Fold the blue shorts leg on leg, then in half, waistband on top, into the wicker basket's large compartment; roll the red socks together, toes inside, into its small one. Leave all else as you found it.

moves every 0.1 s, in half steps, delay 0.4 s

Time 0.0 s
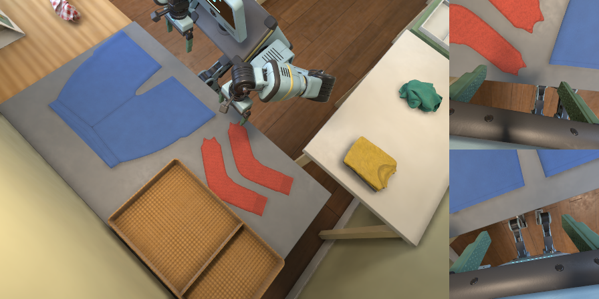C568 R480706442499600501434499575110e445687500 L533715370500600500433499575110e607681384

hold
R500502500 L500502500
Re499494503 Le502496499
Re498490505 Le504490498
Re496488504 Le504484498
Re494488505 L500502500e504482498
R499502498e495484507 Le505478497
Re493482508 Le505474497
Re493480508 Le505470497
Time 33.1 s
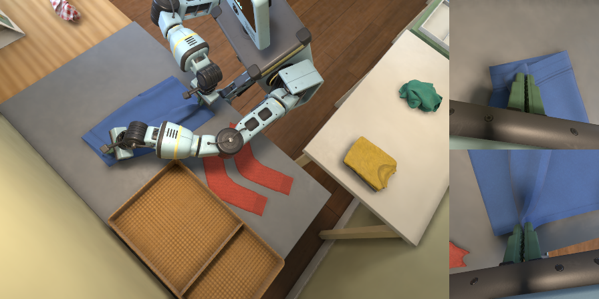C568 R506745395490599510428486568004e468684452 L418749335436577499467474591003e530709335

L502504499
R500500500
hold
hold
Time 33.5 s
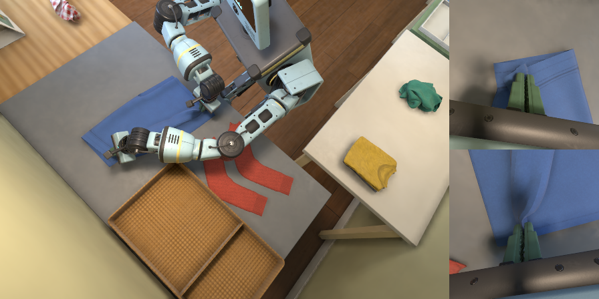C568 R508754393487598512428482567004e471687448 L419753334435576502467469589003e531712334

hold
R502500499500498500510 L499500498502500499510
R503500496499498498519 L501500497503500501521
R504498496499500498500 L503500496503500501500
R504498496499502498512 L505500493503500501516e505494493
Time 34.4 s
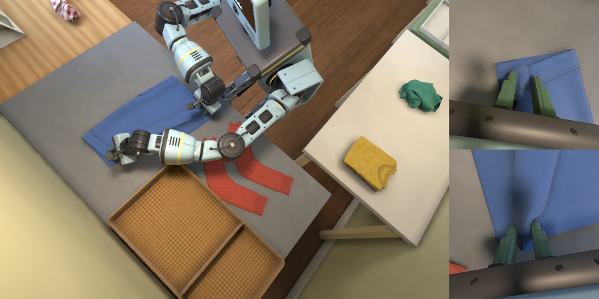C568 R508754392488599511427484567030e471688448 L419754333435576503467468589031e532712333

R509482491496500496500 L519488484500500500500
R507476492495500494508 L522484482500500500509
R505474493495500494500 L523480484
R502472495496498496500 L524478481499500498500
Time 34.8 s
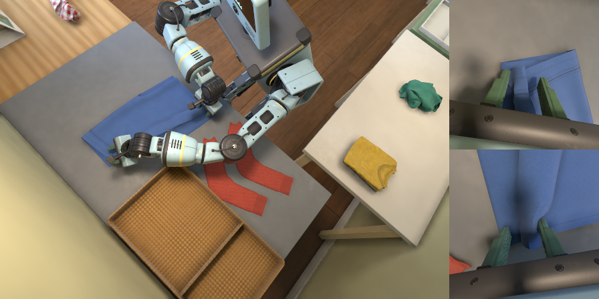C568 R510753391490599509427486567050e471688448 L421753331434575504467466588050e535711330

R496470496496496496500 L526474485496500496500
R488468499496492496500 L526470489493500495500
R479464504498492496500 L530466494491502491500
R473462505498492496500 L532462497491502491500
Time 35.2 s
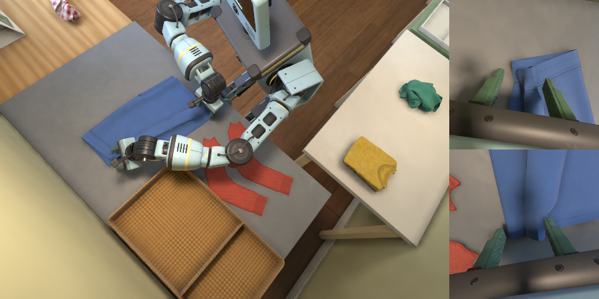C568 R511748389494600505426492567060e470686449 L426749328434575504467466588061e540710326

R463458507496490497500 L536454500491500491500
R455454509496490497500 L538450505491500491500e522462486
R450452512498492496500 L542446508491502491500e521458487
R450454512498492496500 L540448509491502491500
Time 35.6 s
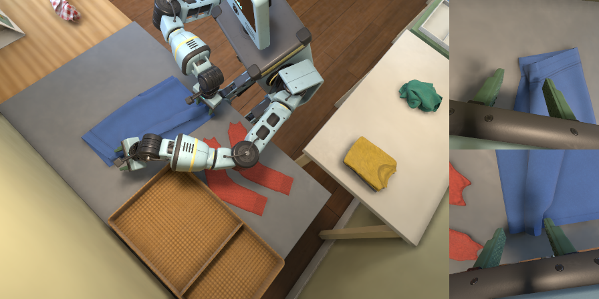C568 R508740389497600503423496564060e467684453 L432742326438578501466472590061e544705323

R468470507 L525466505
hold
R500500500 L501500497
hold
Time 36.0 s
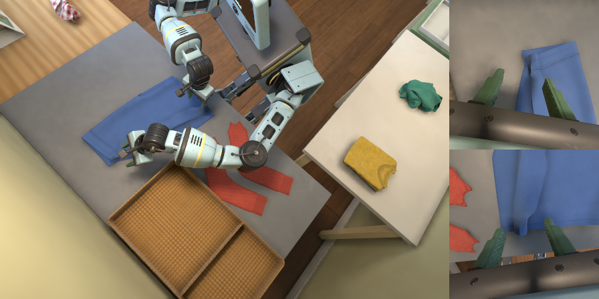C568 R498730391499600500419499558060e463681460 L441731327443582496466481592061e548697320

R496500504500502500503 L500500504499502498503
R467500523500514500500e484496531 L501502524497512495500
R438500545500526500500e471498557 L504502543495522489500
R427500555500532500500e468498570 L505504554493528486500
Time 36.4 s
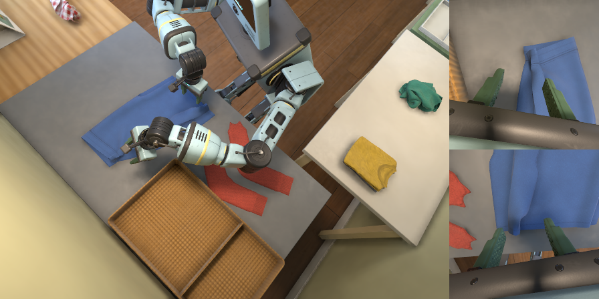C568 R495728392500600500418500557060e463680461 L443728327444583495465482592061e549696320

R427500555500534500504e472502568 L505504554492528484504
R429500550500534500500e476504564 L505506549493528486500
R430502547500532500503e482504556 L506508546493528486500
R432500543500532500500e486502552 L506510546495528485500
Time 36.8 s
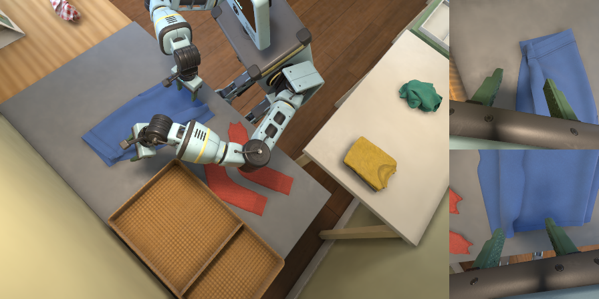C568 R486728398500600500426500567063e458680472 L444728334448585499475487596064e546695322

R433498541500534500500e489502548 L505508545495528485505
R434500538500534500500e491502545 L504508543493528486500
R435502535500532500505 L506512542493528486503
R437500530500532500500 L505514540493528486500
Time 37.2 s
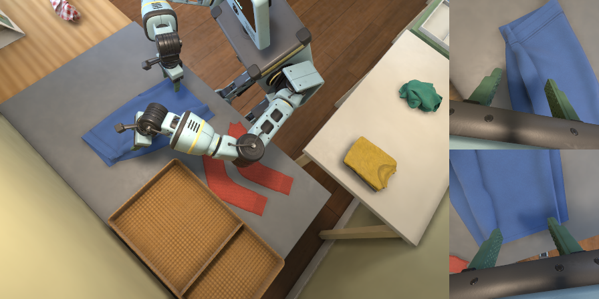C568 R471728409500600500445500583070e453681485 L445730345458591504495494600068e540694326

R439498526500534500500 L503512537493528486500
R445500524502534499500 L505514536493528486500
R446500523500532500505 L506516533493528486504
R449500519500532500500 L505516531493528486500
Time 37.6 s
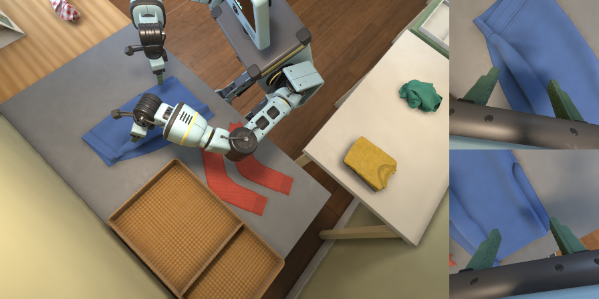C568 R456728417500600500468500595075e451682494 L446732354470595507517498599076e534693331

R452500515500534500500 L506516529493526486500
R452502511501534502500 L506522529494520488500
R450506507501534502500 L506528529495516491500
R448508504500536500500 L506534529495514494500
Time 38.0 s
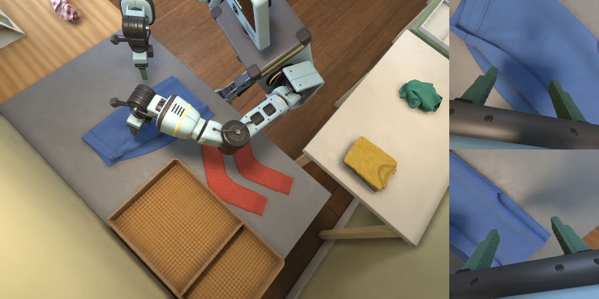C568 R444728422500600500493500600080e450683498 L446735362482598507537500593080e528693337

R447510502500536500500e501500488 L505542527496514496500e490510512
R447512498500536500500e502502486 L505546527497514495500
R449514497498536501500e500504482 L506546524496512493500
R454516494500536500500 L504544521495512494500
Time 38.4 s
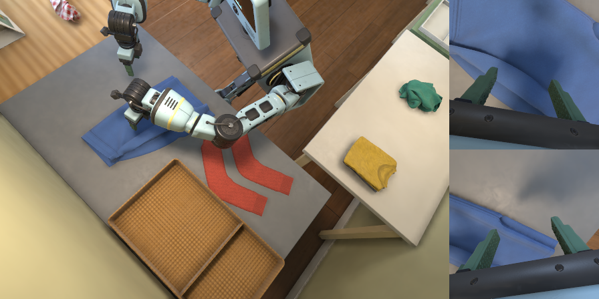C568 R433729424500600500519500598080e450684498 L447740368491599505551500586080e524695341

R460516491501536502500 L503538519496514496500
R468512489501536502500 L504528512497514495500
R477510489498534501500 L504518507496512493500
R486508489498520501500 L504508500498508496500
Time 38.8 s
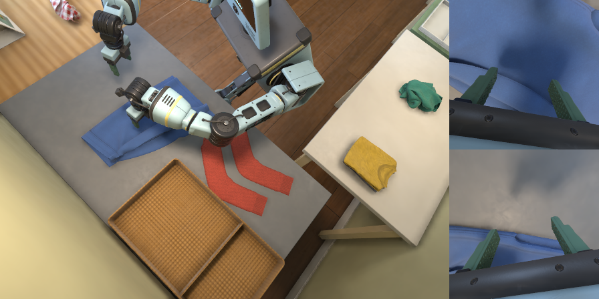C568 R422732423501600500546500589080e450684493 L449750374496600503560500580080e522699345

R493506490500506500500 L508502494
R499504485 L515500486500500500500
R506504481 L521500480
R510504479 L528500475
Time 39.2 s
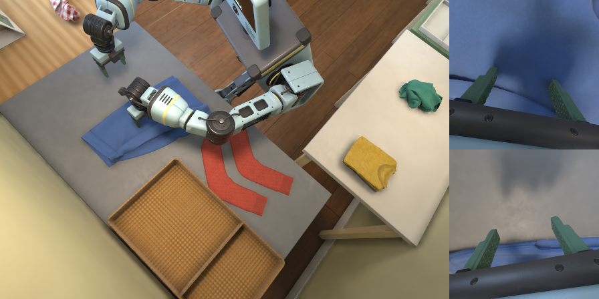C568 R415734421500600500567500574080e451686488 L449756376500600500567500574080e520701347

R510504479 L530500471
R513504478 L533500468
R515504477 L535500467
R514504475 L535500467e530492467
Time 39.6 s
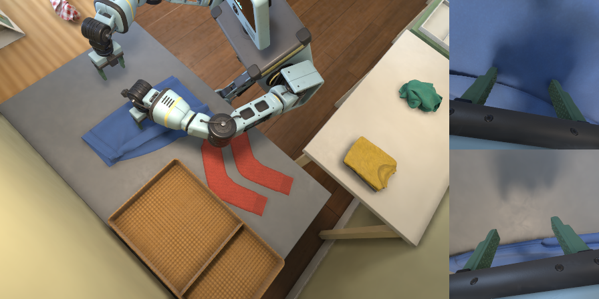C568 R416735417500600500567500574080e452686485 L453756373500600500567500574080e524701341

R515506472 L533500468
R516508469 L531498469
R519512466 L534498469
R523514461 L535496467
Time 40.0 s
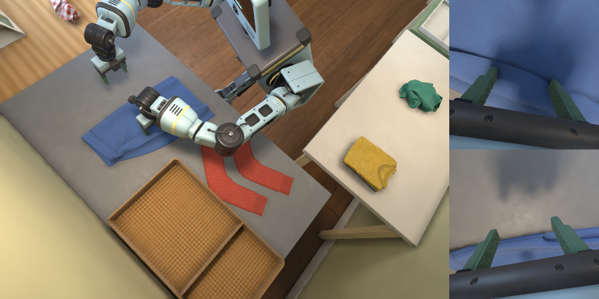C568 R419736412500600500567500574080e453687481 L460756366500600500567500574080e531700333

R525516461 L535494467
R523516461 L533492468
R523516466 L530490471
R521514471 L528488475
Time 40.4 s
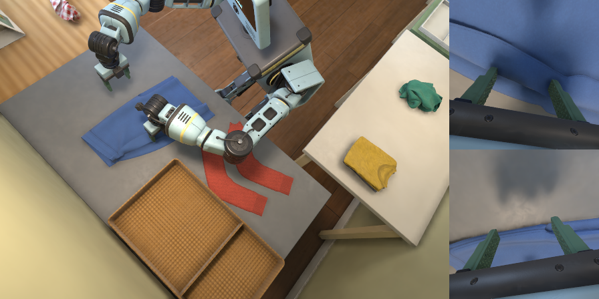C568 R422738405500600500567500574080e454688475 L468755359500600500567500574080e539700326

R520514477 L524484477
R517512480 L521478480
R516512483 L520474481
R514512484 L519472484
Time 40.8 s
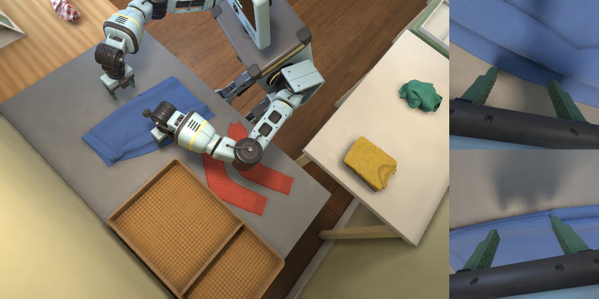C568 R428742397500600500567500574080e457690468 L475754353500600500567500574080e546700321

R512510487 L515472486e516482492
R506504495 L507482492e507486496
R502500499e502496499 Le504492498
hold
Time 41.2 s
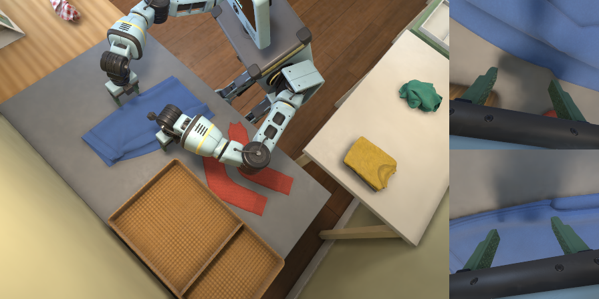C568 R432744393500600500567500574080e458691465 L480749348500600500568500574080e551698319

L500500500
hold
hold
R498502501492500493500 L479500513
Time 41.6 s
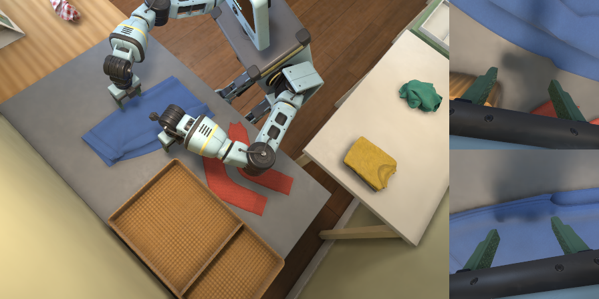C568 R433745392500600500567500574080e458691465 L481745347500600500567500574080e552695318

R498506501486500485500 L459498525
R496510504482500482500 L451500532
R496508502482500482500 L452500529
R498508501483500480500 L455500527
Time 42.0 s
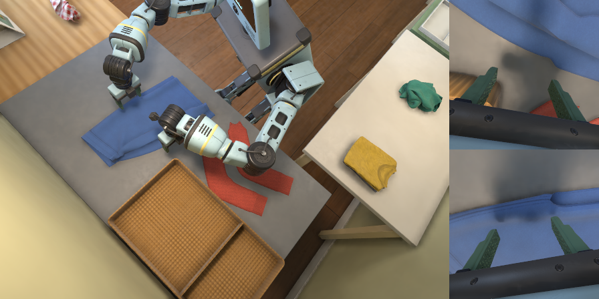C568 R433745392501600499567500574080e457692466 L481745347500600500567500574080e550696319

R498508501483500480500 L458500528
R497510504482500482500 L458500528
R499510503482500482500 L460500527
R498512501482500482500 L463500528
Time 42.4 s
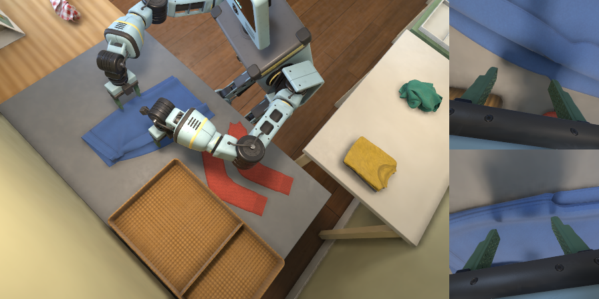C568 R432747392515598487567500574080e455696471 L470745353500600500567499574080e540696326

R500512500484500481500 L464502527
R500512500490500489500 L464506527
R500516500 L463510528e466496540
R500516500 L463516528
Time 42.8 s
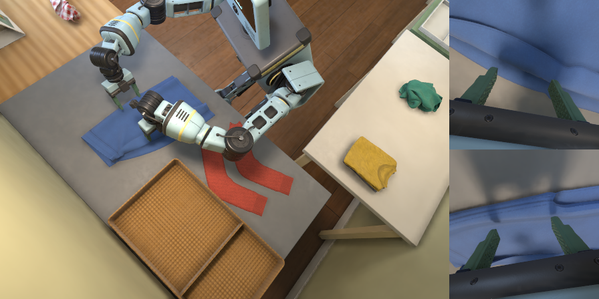C568 R432749393529592474567500574080e452702475 L461745359501600500568499574080e532696333

R500516500 L464522527
R500518500 L472528521
R500514500 L480524514
R500512500 L490520507
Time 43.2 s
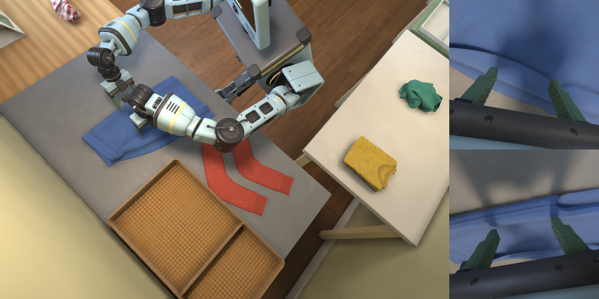C568 R432752393534588468567500574080e452705476 L453747365501600500568499574080e525696341

R500510500 L496518504
R500508500 L498518501
R500508500 L498518501
R500508500 L500518500
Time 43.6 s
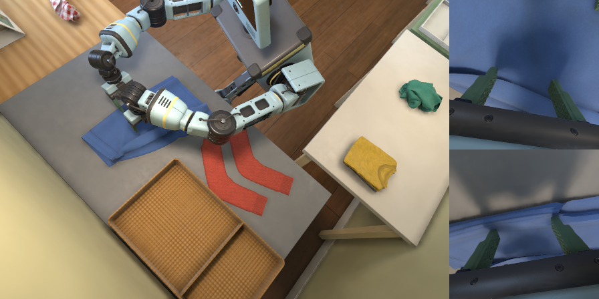C568 R432755393534588469567500574080e452706476 L448752369500600500568500574080e521699346

L500516500
R498506501500500500500 L500510500
hold
hold
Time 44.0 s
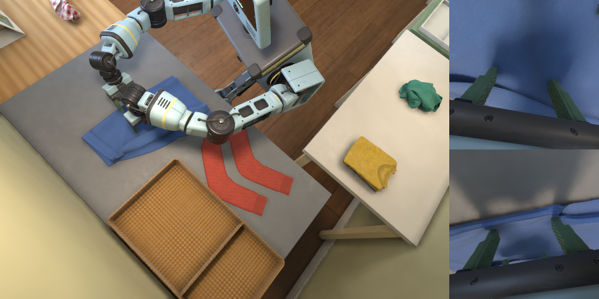C568 R432757393535588469567500574080e453707476 L447756370500600500567500574080e520701347

L507500492
L517500485
L521500480
L520500481
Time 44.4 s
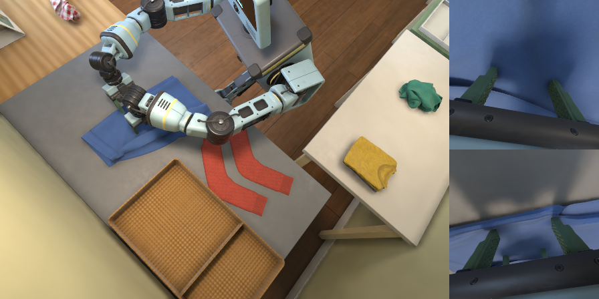C568 R432757393535588468567500574080e453707476 L447758370500600500567500574080e520702347

L520502481
L520502483
L521500480
L521500480
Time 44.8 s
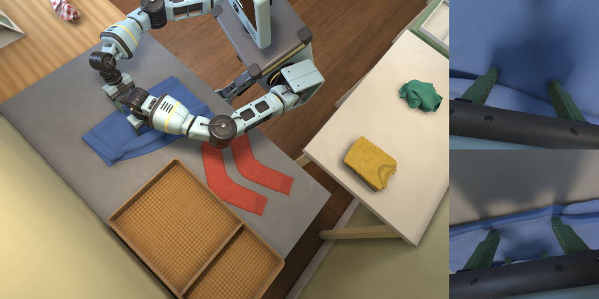C568 R432757393535588468567500574080e453707476 L451758366500600500568500574080e524702341

L521500480
L520500483
L522500482
L523500479
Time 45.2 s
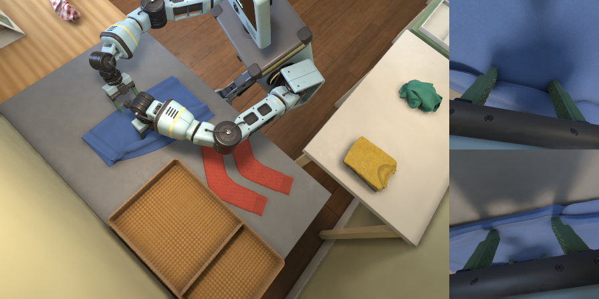C568 R432757393535588468568500574080e453707476 L456758362500600500567500574080e529702336

L524500481e522492478
L522500482
L524500481
L524500481
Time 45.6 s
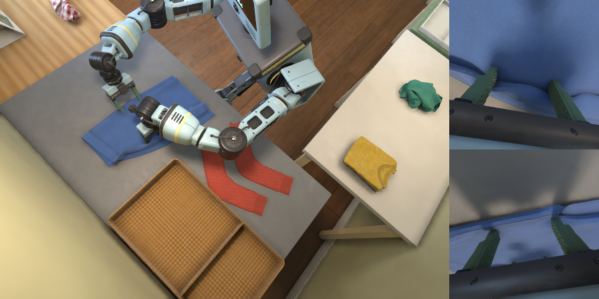C568 R432757393535588468567500574080e453707476 L461758359500600500568500574080e533703331

L524500481
L522500482
L522500482
L523500484
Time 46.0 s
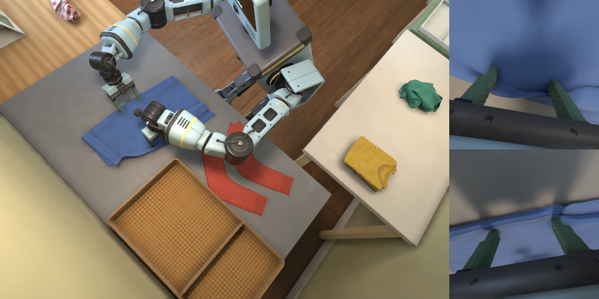C568 R432757393535588468568500574080e453707476 L466758354500600500567500574080e538702327

L523500484
L523500484
L523498484
L522496486
